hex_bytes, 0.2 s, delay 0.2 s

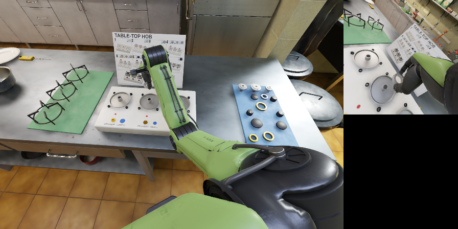R -113 481 523, 0 100 0, -42 0 91, 18, tips 17 24 124, 17 69 126, 7 45 63, -10 43 55. Base. Head -26 54. Camera 672, 0 81 58, 100 0 0

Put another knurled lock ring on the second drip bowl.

7F38027FB800800800F718008008008008008008008008008008008008018007FD800800
